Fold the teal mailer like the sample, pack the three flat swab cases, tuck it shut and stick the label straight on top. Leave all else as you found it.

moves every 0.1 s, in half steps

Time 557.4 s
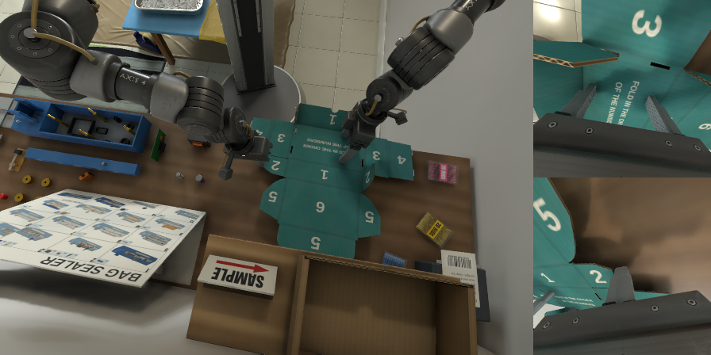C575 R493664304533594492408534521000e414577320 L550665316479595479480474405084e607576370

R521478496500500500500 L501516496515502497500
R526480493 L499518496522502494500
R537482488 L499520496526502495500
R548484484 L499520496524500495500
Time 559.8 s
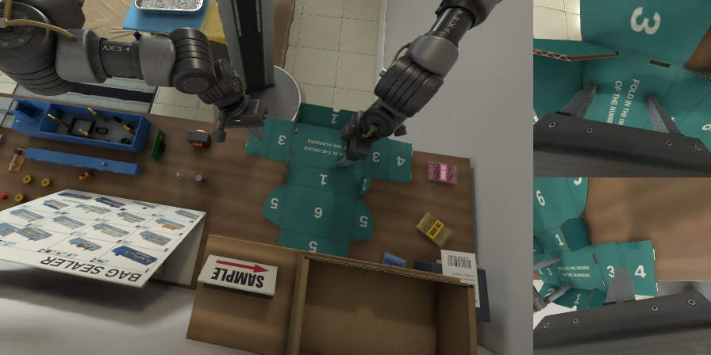C575 R490656324538591485410541517000e408573320 L550667315485599504479500402084e592575360

R439530606489500494500e459530508
R441534602489498494500e468542507
R457552585489498494500e479568510
R476572562491498494500e480596518
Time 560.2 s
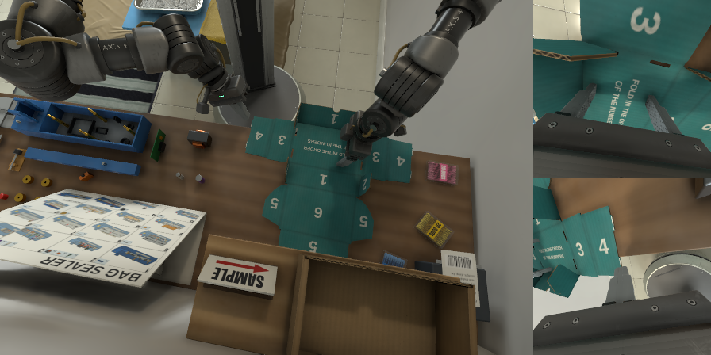C575 R481662341542588479412545514000e401582322 L550667315485599503479500402084e592575360

R498578530491500494500e479602524
R509566504493500494500
R511540494495500497500
hold
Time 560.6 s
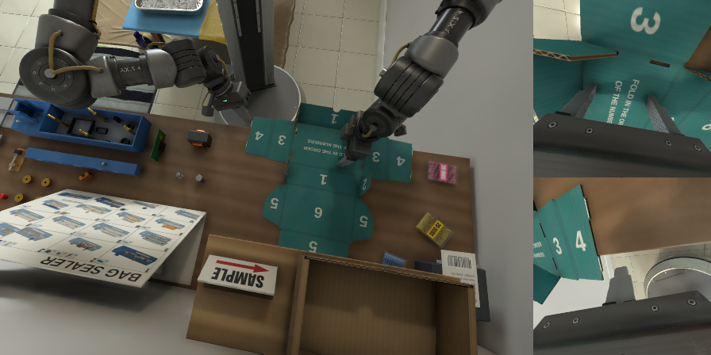C575 R481674344545585474414549511000e397598326 L550667315485599503479500402084e592575360

hold
hold
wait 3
R501500496
hold
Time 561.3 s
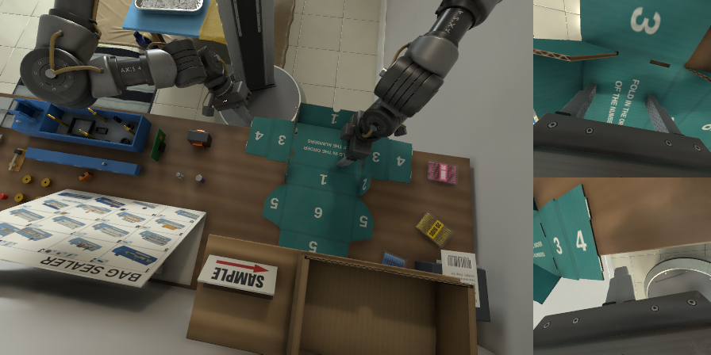C575 R481674344545585474414549511000e397598326 L550667315485599503479500402084e592575360

hold
hold
R514498491500498500500 L500512498
R528494485500496500500
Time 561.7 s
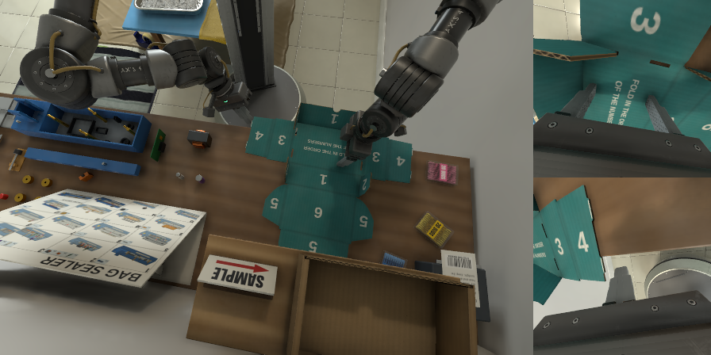C575 R482674343545585474414549511000e398598326 L550667315485599504479500402084e592575360

R532482484
R525466487
R520444482497500503500
R526422473494502509500
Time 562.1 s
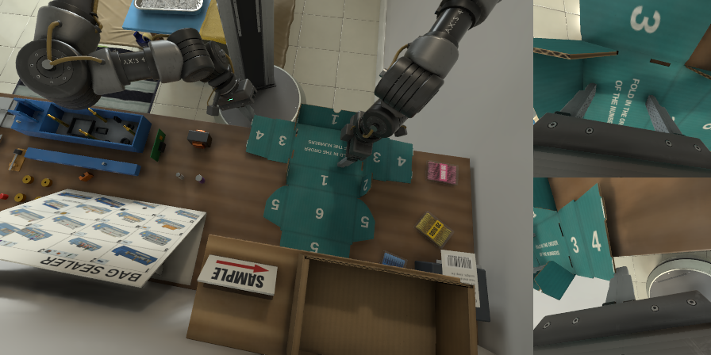C575 R486666341544586474413548509000e404591323 L551667315486599503479500402084e592575360

R538408457492504517500
R549404445491504523500e622352485 L500512502
R558408441491506523500
R565418444491506521500e609376515
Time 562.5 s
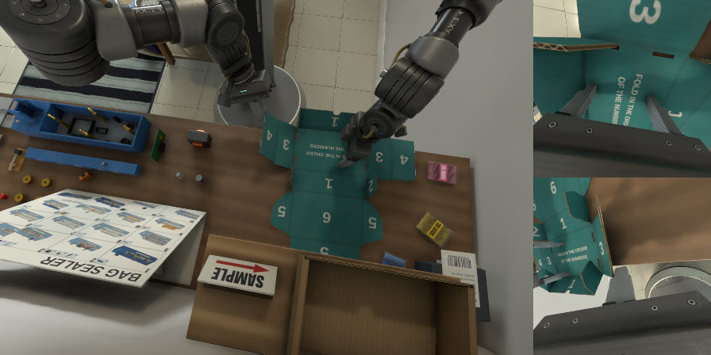C575 R494650332534589469408538509000e425566319 L550667315485599503479500402084e591575360

R577436457495504513500e597402523
R587450467e583432524
R585468477
R574482481
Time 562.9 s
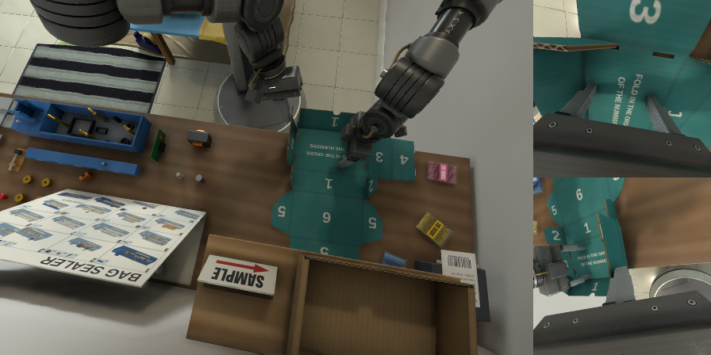C575 R511640326528590467406532510000e441552323 L550667315485599503479500402084e591575360

R544486487
R515480495
R492458500
R487444503500502500500 L502508502
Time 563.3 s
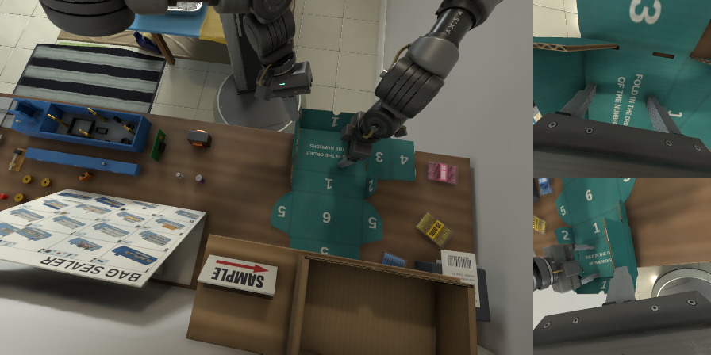C575 R513634325528590466406533510000e444549325 L550667315485599503479500402084e592575360

R509454506505510497500 L504486501500500500500
R539484510511524494525 L507460497500498500503
R568514517527548487500 L510430490
R579532523539572480540 L516418483498496500500e501442504
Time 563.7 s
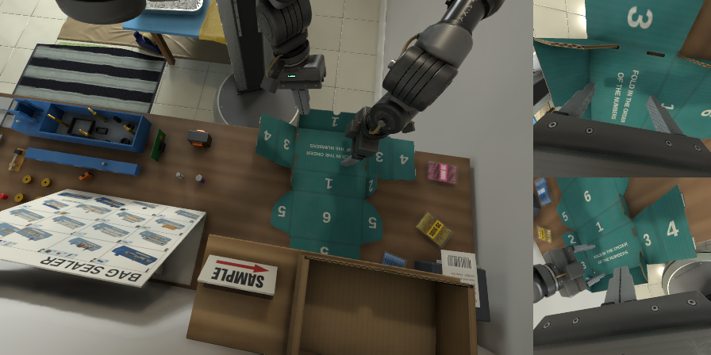C575 R519631326526591469410535527000e448547326 L552660314485599503480500402087e593571360

R586540527548588476540e561558509 L522426464500496500500
R584542526549590474540 L529446443500496500500
R585542524549590474540 L533466423500496500500
R581552521549590474540 L538482416500496498503
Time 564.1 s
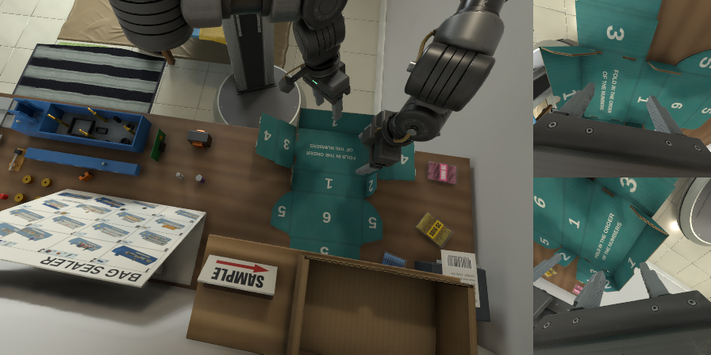C575 R538640332529595486455527585065e459559328 L558648303485599503483500401090e588563358

R572562515549590474540 L538496416500496498500
R558574506547588473538 L537510424500496498500
R543586499542578476500 L528540445498496498500e402554471
R534588495532560482500 L519564467e440564485
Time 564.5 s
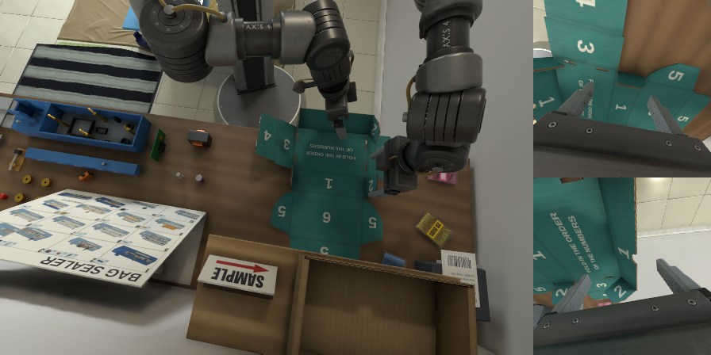C575 R549654333538592496510501599110e463578329 L564652290486599503486500401090e567568351

R526578493519536490500 L517570489498496498500e474560497
R521560496 L513558499
R511540498 L506530499
R502528498498500498482
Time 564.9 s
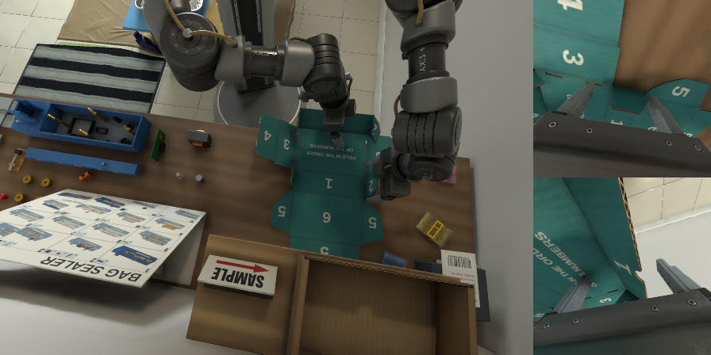C575 R552665332540591496521495598110e464589332 L566661289486599502487500401090e563578350

R496516491 L500500500
R494512482500500500464 L500502500
R494512478 L502504498500498500500
R496512481502500500468
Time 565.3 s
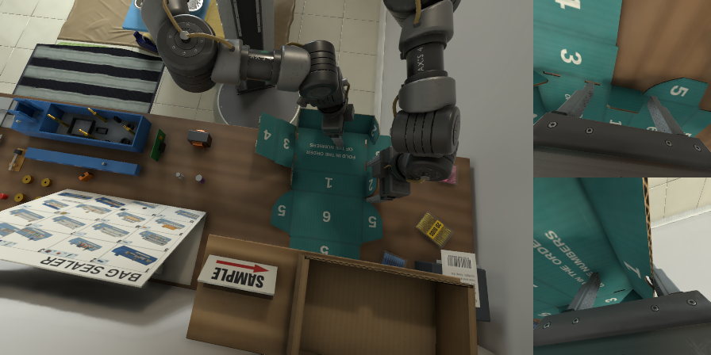C575 R552666329541591495521496598069e463590331 L565661289486599502488500401090e563578350

R494512480502500500500
R496510483504498501493
R495510485
R497510487
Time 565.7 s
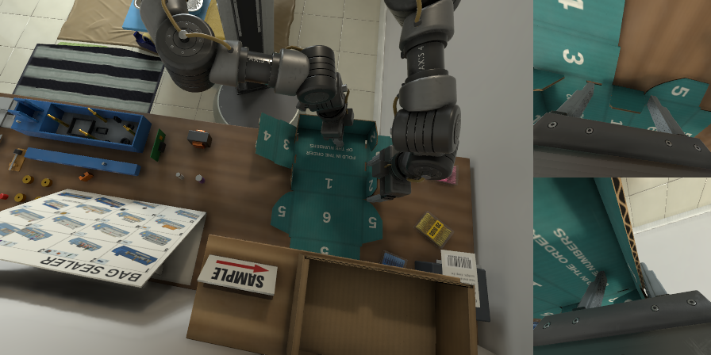C575 R551666327541591496521495598054e463590331 L566661289486599501488500401090e563578350

L500502498
hold
hold
R495516493502500500490 L502502498500502500492
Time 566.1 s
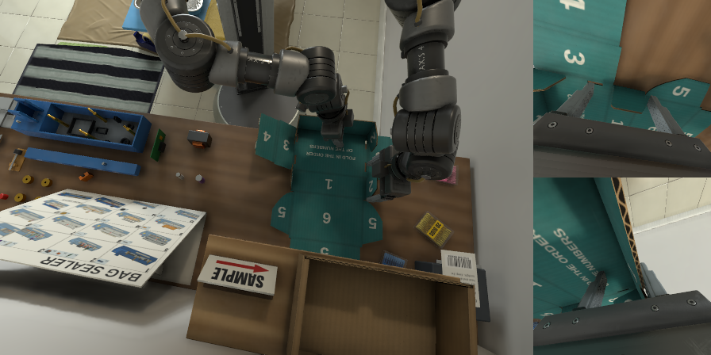C575 R551666326541591496521495598054e463589331 L566661289486599501488500401090e563578350

R494520491 L502500498500504500485
R495522493 L503498503
L502494511
L506488520
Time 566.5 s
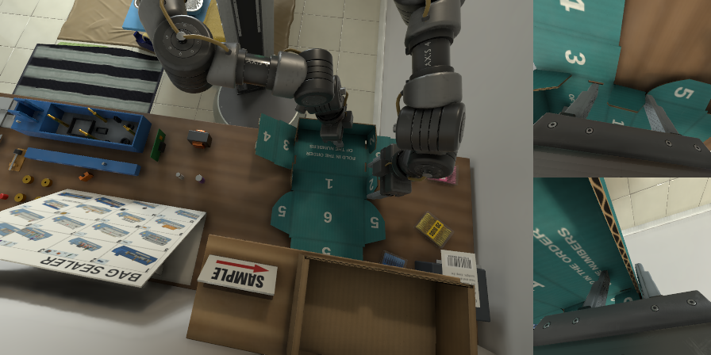C575 R551666325542591495521496598044e462590331 L565660289486599501486499401076e565576351

L506482528
L507476536
L507476542
L508480549
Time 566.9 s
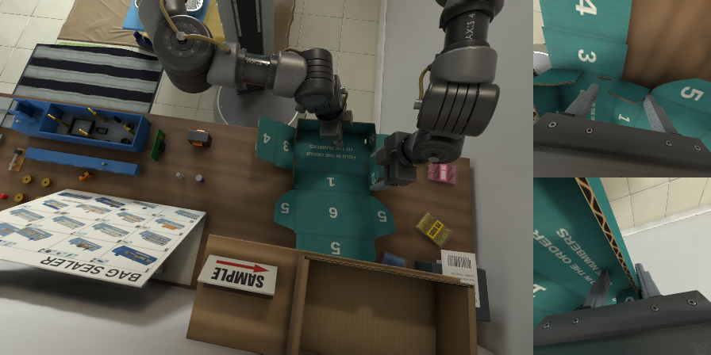C575 R551666325542591495521496598044e462590331 L566654295486599499486497401077e579569354

L509490553
L510498557
L510506557
L511516555
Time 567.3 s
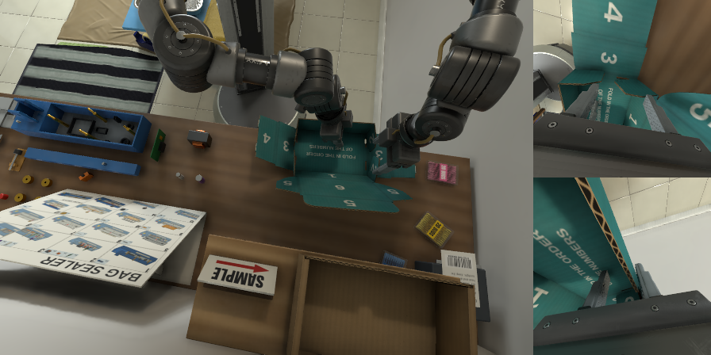C575 R551666325542591495521496598044e462590331 L568651305486599499486497401076e593566361

L510524549508500500491
L509526535
L506526518506500499484
L505522505
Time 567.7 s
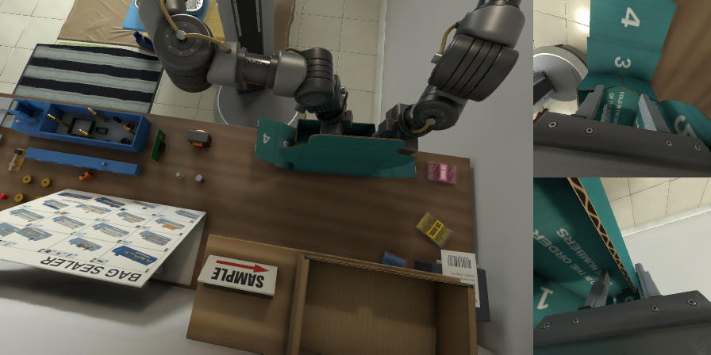C575 R551666325542591495521496598044e462590331 L568653310486599500486498401059e599567364

hold
hold
R502502502503500503513e504492501
R503478507e505474497
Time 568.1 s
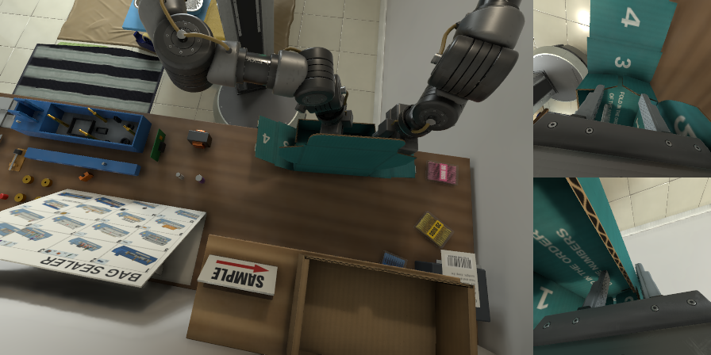C575 R551666325541591495521496598045e462589331 L568653310486599500486498401059e599567364

R488434508
R466394505
R431386499
R406406498498496500492
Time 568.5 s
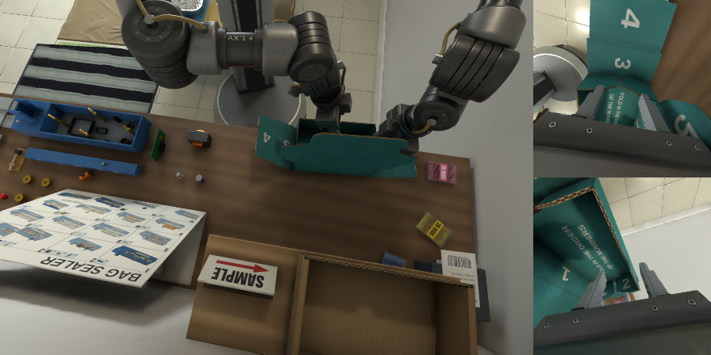C575 R542647327541591496521495598057e456579326 L569653310486599500486498401059e599567364

R385430494489480504500
R375452494478460508479e390448468
R366468494465436511500
R362476497456420513485
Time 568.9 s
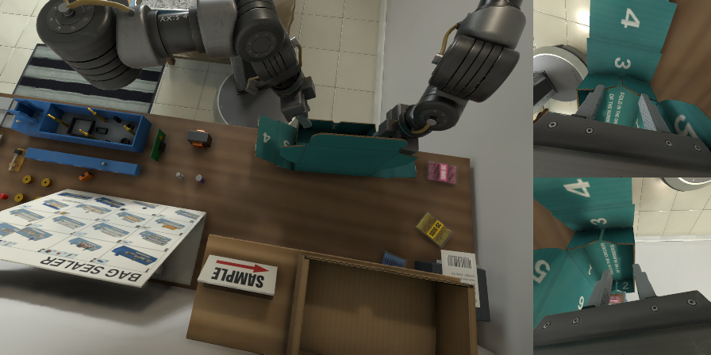C575 R518638326539592492491513599029e435570320 L569653310486599500486498401059e599567364

R360488503450410516500
R361498507450410516487
R361512509450408516500
R371526509450408516490
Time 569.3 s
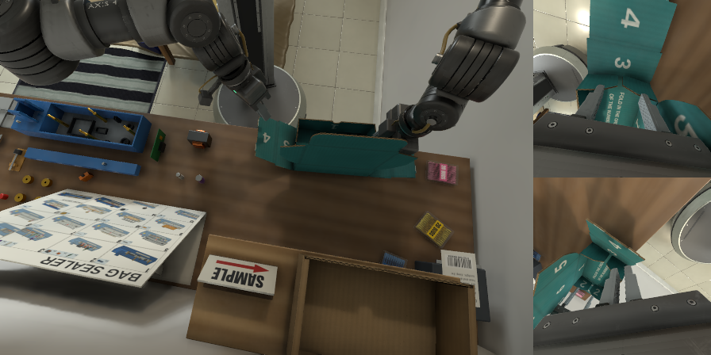C575 R495637328538591484443536574010e412566320 L569653310486599500486498401059e599567364

R419566505450408516500
R471600502450412514500e461584508
R511602498456424513500
R519576496465440511500 L503518503504500501500
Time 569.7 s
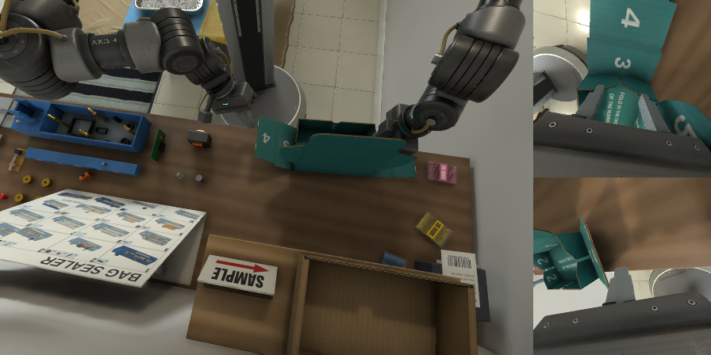C575 R486654329541588477411545511000e402579322 L569653310487599500486498401059e599567364

R515542497480464506500
R505518497491484502500
R501504496
hold
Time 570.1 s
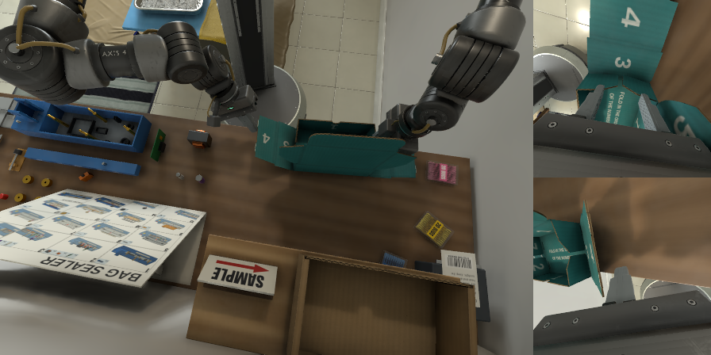C575 R487658328542587476410543498000e402584322 L568653310486599500486498401059e599567364

hold
hold
hold
R502502498
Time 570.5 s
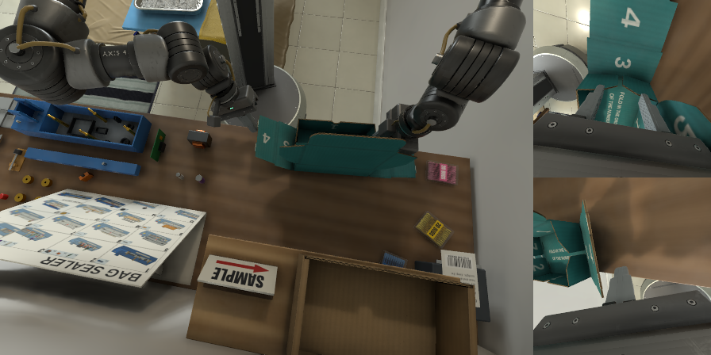C575 R487658328542587476410543499000e402584322 L568653310486599500486498401059e599567364

hold
hold
hold
R516478483499502506517
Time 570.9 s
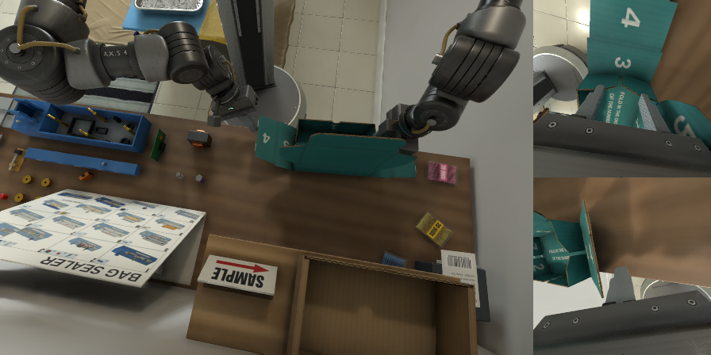C575 R487658328542587476410543499000e402584322 L569653310486599500486498401059e599567364

R529456469496502511532
R543438460490504516500
R545442463490504518540e595420487
R554450469493504513530e589414496
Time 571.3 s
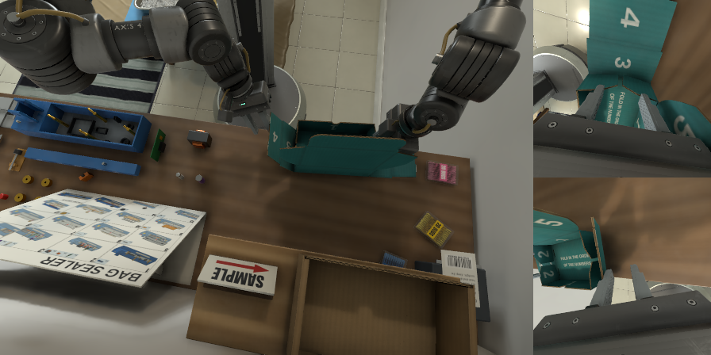C575 R495646322533590470406534499036e415572319 L569653310486599501486499401059e599567364

R558464478e575432502
R560474486e560456505
R562482489500500500506
R559496490
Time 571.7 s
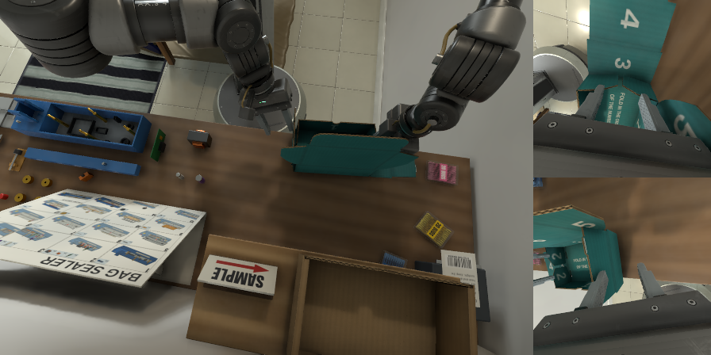C575 R504642320531590470405533499051e428562320 L569653310486599501486499401059e599567364

R557508490
R553522493
R549528492
R542534493
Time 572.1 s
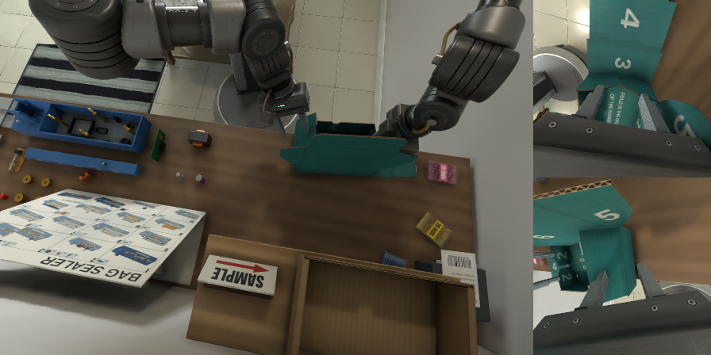C575 R515645318531590470405533499050e438565321 L569653310487599501486499401059e599567364

R536538493500500500510
R532542495
R530546494500500502506
R519544496500502508500
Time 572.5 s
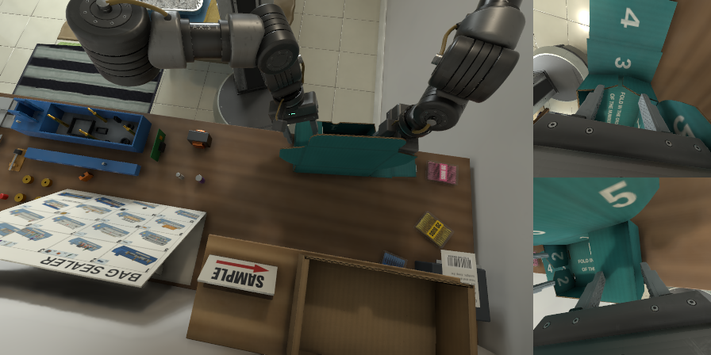C575 R521653317531590469405532499060e444571322 L569653310486599501486499401059e599567364

R508542500502506519487 L502516500
R498536502502508527500
R497536503504510531487e584486530
R491534502504510531500e579476533
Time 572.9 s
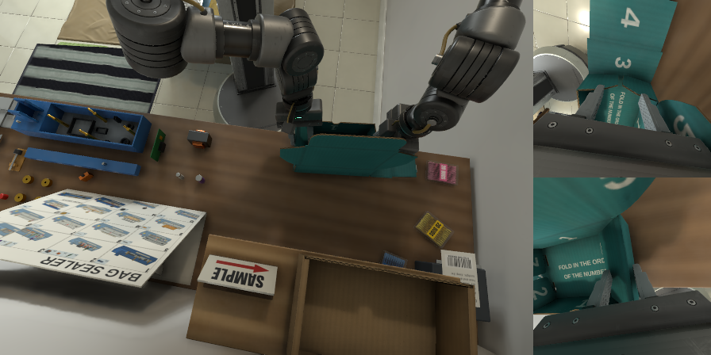C575 R520659318512595470401514505036e456571326 L569653310487599501486499401059e599567364

R494530501504510529497e574482534
R494532501503508523500e557500529
R494530499501506515490
R494522499501502506494
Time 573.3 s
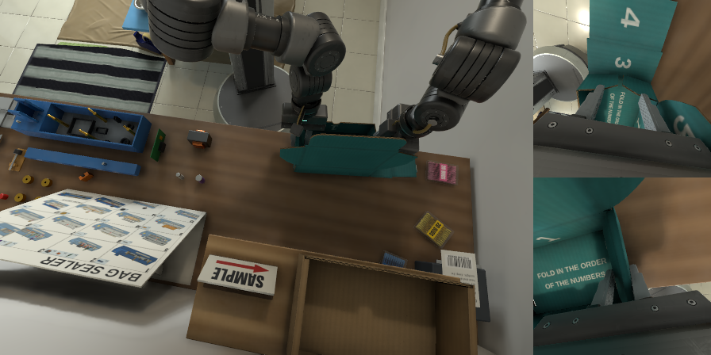C575 R519663318498596471400501509027e467569331 L569653310486599501486499401059e599567364

R494516499502500502490
R490514500502500502490
R486508499502500502473
R486506499
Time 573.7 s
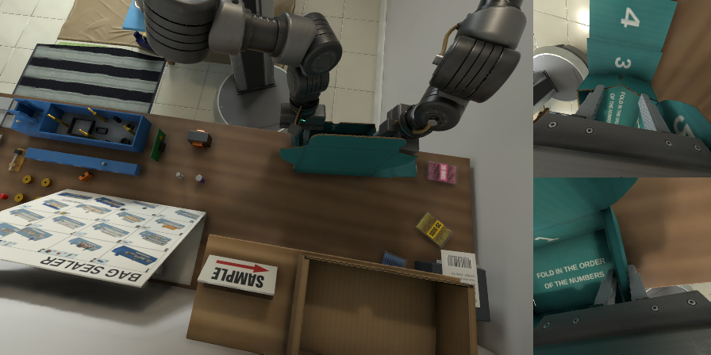C575 R518663319499596470400502509021e466569331 L569653310486599501486499401059e599567364

R488506497
hold
R498506498
hold
hold
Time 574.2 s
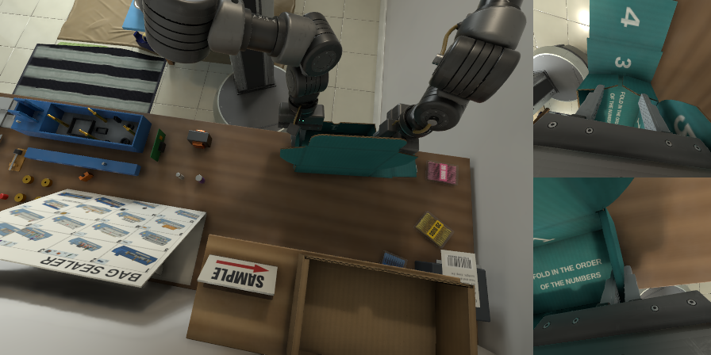C575 R517663319498596471400500509009e466569331 L569653310486599501486499401059e599567364

R498512498
R498518498
R497526497
R497532497
R497534497
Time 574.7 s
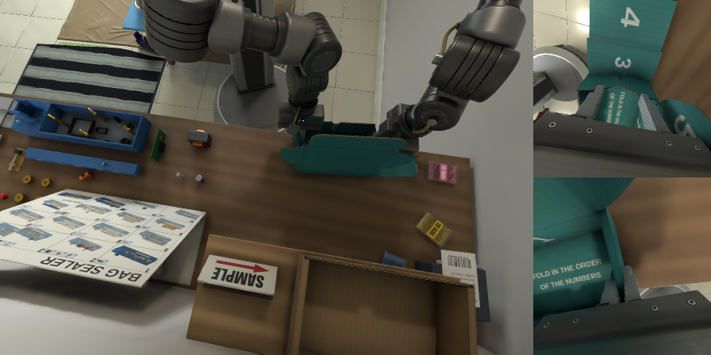C575 R517663319498596471400500509009e466569331 L569653310486599500486499401059e599567364

hold
hold
hold
hold
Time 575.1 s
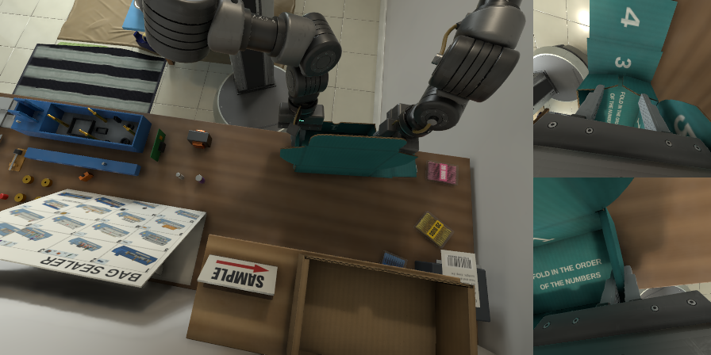C575 R517663319498596471400500509009e466569331 L569653310486599501486499401059e599567364

R497536497
R497540497
R497544497
R497546497
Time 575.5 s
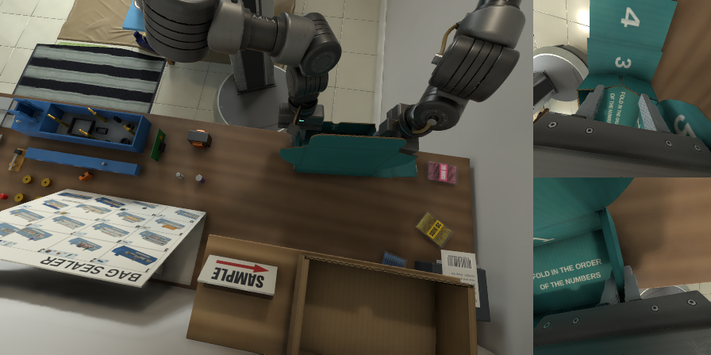C575 R517663319498596471400500509009e466569331 L569653310487599501486499401059e599567364

hold
R497542497
hold
hold
R497520497 L500496500e502486500
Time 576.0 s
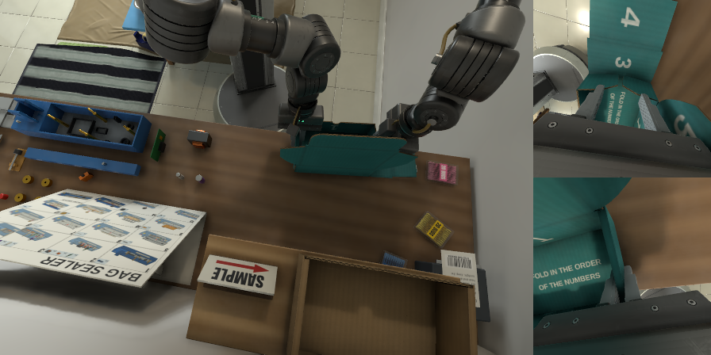C575 R517664319498596471400501509009e466570331 L569653310487599501486499401059e599567364

R496502499 L502478502502500500497e503468505
R487498503502504502500 L503472517498508498500e521464517
R475498511500506500500 L500474537495520497491e531470525
R457498521500508500500e485478493 L491480551487536493500
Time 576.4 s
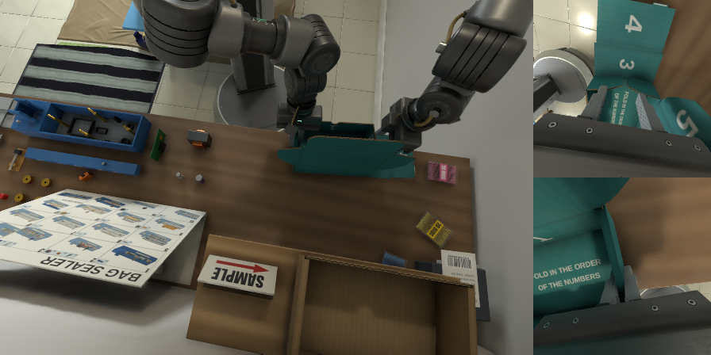C575 R515664319497596471401500511009e465569330 L569649313488599501481498402048e602561367

R449498530500510500500e481470492 L484486556484548490493
R453502527500510500500 L489494551480554488500
R465506521502508500513 L505502546478552487492
R481506510 L523508538478550487500
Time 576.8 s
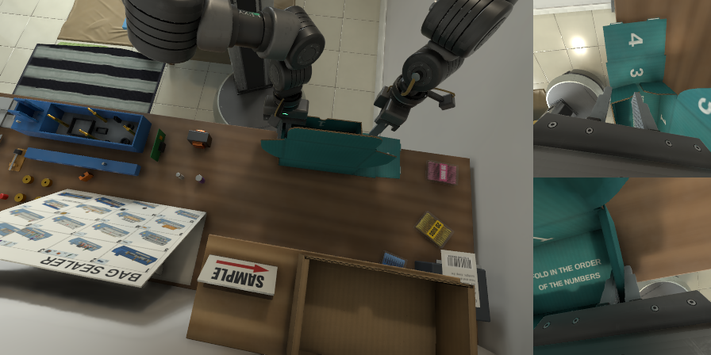C575 R506664324496596471401500517009e461566328 L568647323494599491449489414033e609558373

R491500504 L538514535480546488493
R499474504e505464505 L545520530480546488500
R501442504502506498507e499436506 L546524526478544487492
R503422505509532486500e472432496 L546526526478546487500
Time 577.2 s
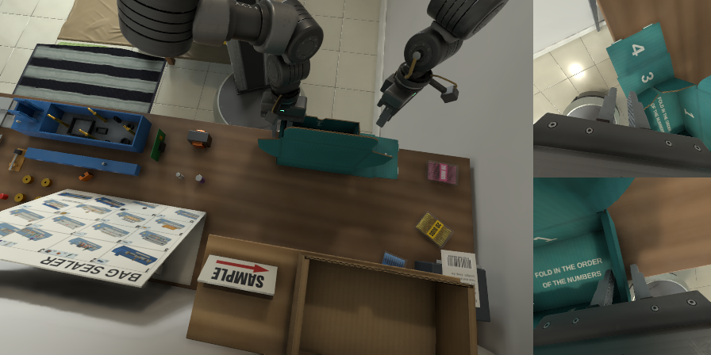C575 R506659325495596472402500518029e461560329 L575650329498598478425484436018e619559382

R507422504518562473511e448446487 L544530526478546487492
R526438493526584465500e443474482 L537536518480546488500
R548456484529590461512e453504482 L530544511480544488496
R566482479529592459500e463532482 L522552503478546489500
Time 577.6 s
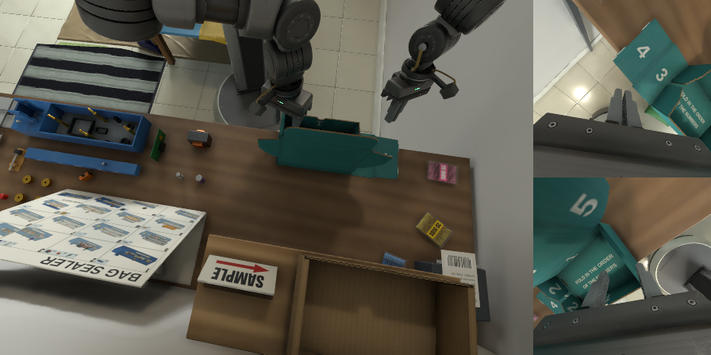C575 R510646324505599486423513563052e452554326 L583657333497594466408484464002e627565392

R568504478527592459511 L513556495478546489495
R555536483527590461500 L504556491478546487500
R540560486527590461507 L499554487478546487500
R527576489527590461500 L497556487478546487500
